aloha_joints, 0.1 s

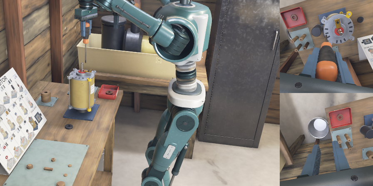R joints 117 71 -102 118 104 -98 47, 373 -311 384, 0 -1 -100, 0 100 -1, 25. L joints 118 0 -109 70 122 -84 36, 476 -51 406, 0 0 -100, 47 89 0, 29. Torso joints 483. Base. Camera 61 1607 921, 7 -90 -43, -99 -11 7
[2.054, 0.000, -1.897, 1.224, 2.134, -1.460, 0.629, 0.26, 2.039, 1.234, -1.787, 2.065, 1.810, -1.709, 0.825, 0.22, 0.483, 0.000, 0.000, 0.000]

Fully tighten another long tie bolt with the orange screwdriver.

[2.048, -0.063, -1.964, 1.066, 2.179, -1.471, 0.989, 0.01, 2.040, 1.235, -1.786, 2.065, 1.810, -1.710, 0.825, 0.22, 0.483, 0.000, 0.000, 0.000]
